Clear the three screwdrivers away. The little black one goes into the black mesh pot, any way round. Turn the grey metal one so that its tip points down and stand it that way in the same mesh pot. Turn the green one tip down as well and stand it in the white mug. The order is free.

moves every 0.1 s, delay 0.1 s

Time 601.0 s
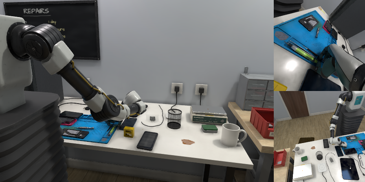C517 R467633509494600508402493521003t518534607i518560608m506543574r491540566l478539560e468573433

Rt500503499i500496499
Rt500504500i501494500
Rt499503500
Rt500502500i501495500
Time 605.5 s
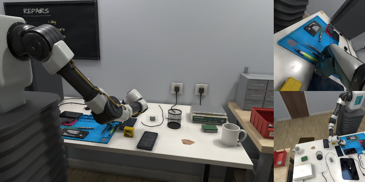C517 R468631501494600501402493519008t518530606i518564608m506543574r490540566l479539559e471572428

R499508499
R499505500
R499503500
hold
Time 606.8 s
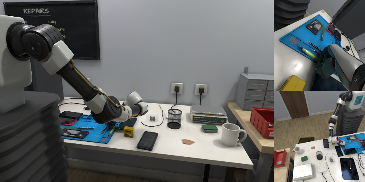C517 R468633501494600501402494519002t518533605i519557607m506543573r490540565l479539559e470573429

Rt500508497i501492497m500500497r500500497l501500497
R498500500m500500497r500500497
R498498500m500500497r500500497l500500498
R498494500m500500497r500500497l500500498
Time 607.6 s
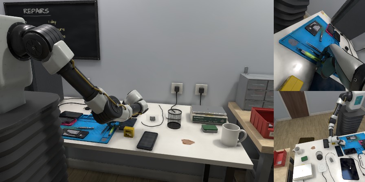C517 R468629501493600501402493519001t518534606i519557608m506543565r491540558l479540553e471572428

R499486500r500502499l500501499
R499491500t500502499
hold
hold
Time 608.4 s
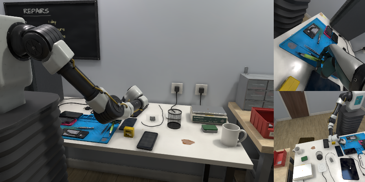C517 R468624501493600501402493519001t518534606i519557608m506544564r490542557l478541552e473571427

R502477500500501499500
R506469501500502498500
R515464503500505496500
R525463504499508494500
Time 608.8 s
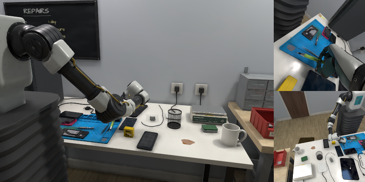C517 R470615502495600501402495521001t518534606i519557608m506544564r490542557l478541552e477568426

R533463505499511492500
R538464506499513491500
R541468506500515490500
R542472506500515490500
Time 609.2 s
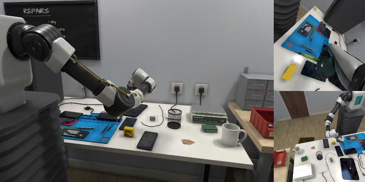C517 R485600504507600499407507537001t518534606i519557608m506544564r490542557l478541552e486559425

R544477505500515490500
R547481505501516489500
R548485504501516489500
R548488503501516489500t501503498i500496498
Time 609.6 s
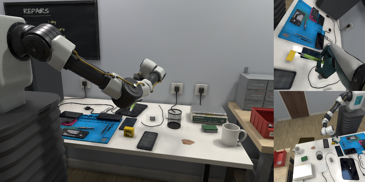C517 R505592506521598497420519557001t518534606i519557608m506544564r490542557l478541552e492551425

R548492502502516489500t501504498i500495498
R549495502503516489500t501505498r499501499
R550501501503515489500i501494497m500501499
R550507500503516489500t501507497i502493496
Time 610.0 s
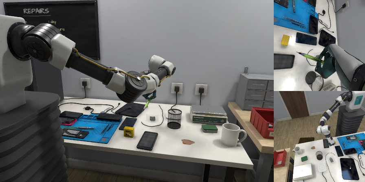C517 R527589507534594493439528574001t518534606i518557608m506544564r490543557l478541551e495546426

R547513498503515490500t501508496
R543515497503513490500
R532512496502510492500t501509496i501491495
R519508497501506494500
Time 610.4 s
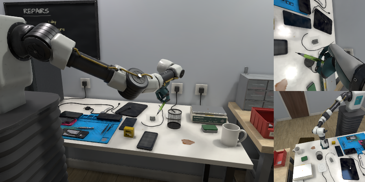C517 R547595506544589488459532586002t518534606i520557608m506545563r490543556l478541551e496544428

R508503498
Rt501506497i501493497l500501499
R498498499500500499500t500504498i500495498
Rl501500500
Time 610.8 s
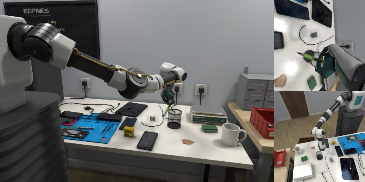C517 R550596506547588487463532587002t518534606i519557608m506545563r490543556l478542551e495544428

Rm500499501l501499501
Rr500500501
R499497499
Re502503501
Re503506500
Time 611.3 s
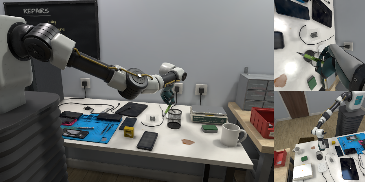C517 R550596506547587487464533587001t518534606i518557608m506544564r490543557l479541552e496545428

Re504509500
R499496500e504509499
Re505510500
Re505511499
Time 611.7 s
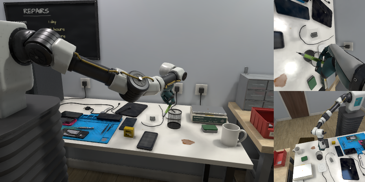C517 R550596506547587487464533587001t518534606i518557608m506544564r490543557l479541552e497549427

R499496499e506511499
Re506512500
Re506513500
Re506513500
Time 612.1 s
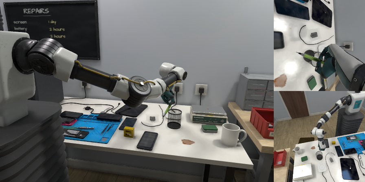C517 R550596506547587487464533587001t518534606i518557608m506544564r490543557l479541552e500554426

Re506513501
Re506512501
Re505512501
Re505512501
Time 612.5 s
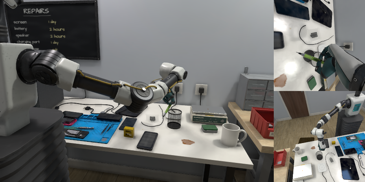C517 R550596506547587487464533587001t518534606i518557608m506544564r490543557l479541552e502559426

R499498499e505513502
Re505513502
Re504510502
R499498499e503508502
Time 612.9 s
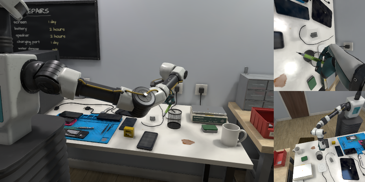C517 R550596506547587487464533587001t518534606i518557608m506544564r490543557l479541552e504564426

Re502506502
hold
R499499499e501504502
hold
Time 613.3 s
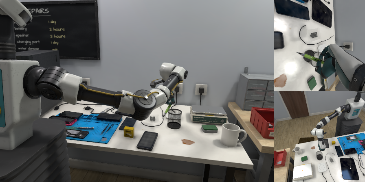C517 R550596506547587487464533587001t518534606i518557608m506544564r490543557l479541552e505566426

R498500499
hold
hold
hold
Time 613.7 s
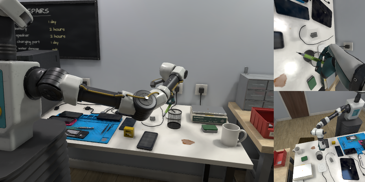C517 R550596506547587487464533587001t518534606i518557608m506544564r490543557l479541552e505566426

R500499499500501500500
R504498496501503499500
R511495492502505498500
R521491486503508496500
R531487480505512494500
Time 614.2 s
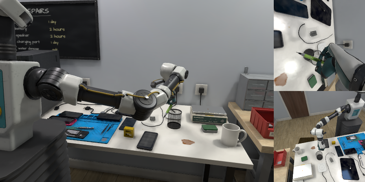C517 R554595504548587486469532590001t518534606i518557608m506544564r490543557l479541552e506564423

R537484476506514492500
R539483475506515491500
R540485475506515490500
R541486475506515489500
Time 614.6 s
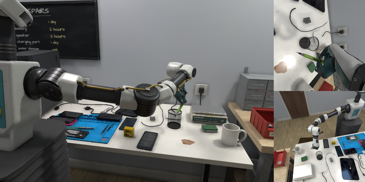C517 R570590494554582482491527596001t518534606i518557608m506544564r490543557l479541552e508553414

R541485476506514489500
R542483478507514488500i501495497
R543484477506514488500
R544486474506513487500i501494497r500500499
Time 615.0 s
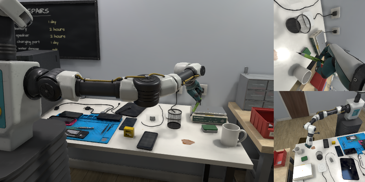C517 R589584485563575477515517597001t518534606i518557608m506544564r490543557l479541552e508545411

R543489473506513488500t500506498
R544488471505513487500t501507497i502493496m500501499l500500499
R540494474504512488500i502492495
R536498477502510489500t501508496i502491495
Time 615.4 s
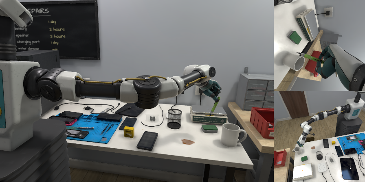C517 R608579473569566470535505594002t518534606i519557608m506545563r490543556l478541551e508550414

R525501484501508492500t501509496
R512502493500505495500
R503501498
Rt501507497i500492495r500501499l500501500
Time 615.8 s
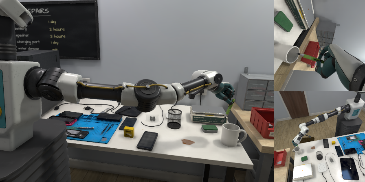C517 R619580467572560464545500589002t518534606i520557609m506545563r490543556l478541551e508554420

Rt500505498i499494497
Rt500504498i500495497
Rm500500501r500499501l501499501
hold
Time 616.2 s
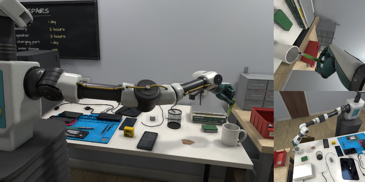C517 R619580467572559464545500590002t518534606i518557608m506545563r490543556l478542551e508554420

hold
hold
hold
R495498498
hold
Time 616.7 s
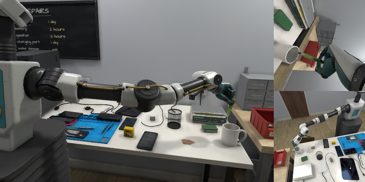C517 R618580467572559464545500590002t518534606i519557608m506545564r490542557l478541552e508554420

hold
R497497498
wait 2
R500500497499500496500
R503502496497500492500
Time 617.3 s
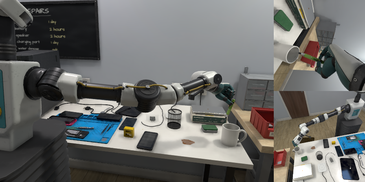C517 R618580467572559464545500590002t518534606i519557608m506545564r490542557l478541552e508554419

R505507495495500489500
R505511495494500489500
R502521497496500493500
R498529498
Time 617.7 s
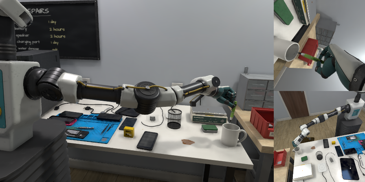C517 R622584466580545460545500590002t518534606i519557608m506545564r490542557l478541552e507557418

R496535499500500499500
R496535499
R495533499
R495528499
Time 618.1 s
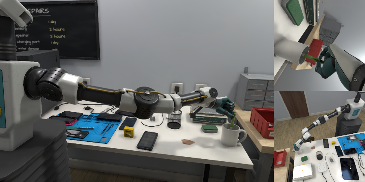C517 R622599466580544460545500590002t518534606i519557608m506545564r490542557l478541552e506563421

R495519499
R495511500
R496502499
hold
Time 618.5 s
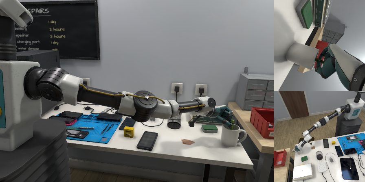C517 R621607466580544460545500590002t518534606i519557608m506545564r490542557l478541552e505566423

hold
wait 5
Rt500502499i500498499
Rt501500500i500499500
Rt500498500i500502500
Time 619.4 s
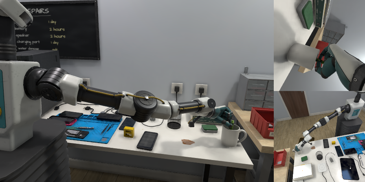C517 R621607466580544460545500590002t518534606i518557609m506545564r490542557l478541552e505566423

R495497499t500495502i500504500
Rt499494501i499508499m500499503r500500502l500499502
Rt499497499m500499505r500497503l500499504
Ri499503500m500500506r500498506l500499503
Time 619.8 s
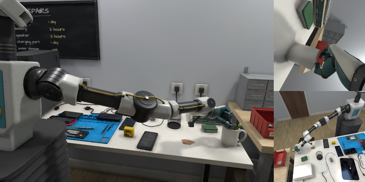C517 R621607466580544460545500590011t518528607i518564608m506544567r490541559l478540554e505566423

Rt500501499m500500506r500500504l501499505
R497496499m500499505r500500504l501499504
R497493499
R497486499m500500502r500500502l500500502
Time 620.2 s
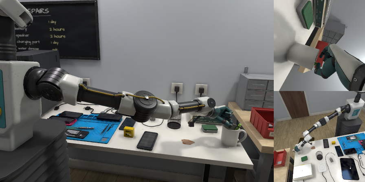C517 R621606466580544460545500590010t517529606i517565608m506543573r490540564l479539559e505565423

R496477499r500500502
R491473505500499502500
R485474514500498505500
R476481523500496509500
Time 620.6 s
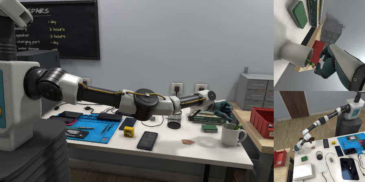C517 R619598469580546461543501590010t517529606i517565608m506544574r490540566l479539560e506562420

R468488532500494512500
R462493536499493514500
R459495536499492514500
R457495533499490514500
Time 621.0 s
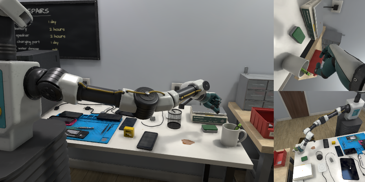C517 R605595483573560468533509594010t518529606i517565608m506544574r490540566l479539560e506561420

R455496531498489513500
R454497529498489513500
R454501528498489514500
R454503526499489514500
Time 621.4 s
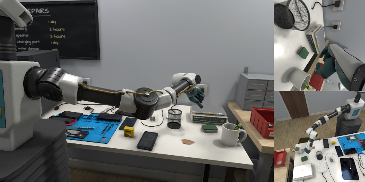C517 R586596497565572477516517597010t518529606i517565608m506544574r490540566l479539560e506563422

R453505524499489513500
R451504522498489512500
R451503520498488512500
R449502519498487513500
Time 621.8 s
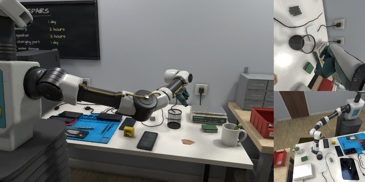C517 R566598507555582485496521598010t518529606i517565608m506544574r490540566l479539560e505566424

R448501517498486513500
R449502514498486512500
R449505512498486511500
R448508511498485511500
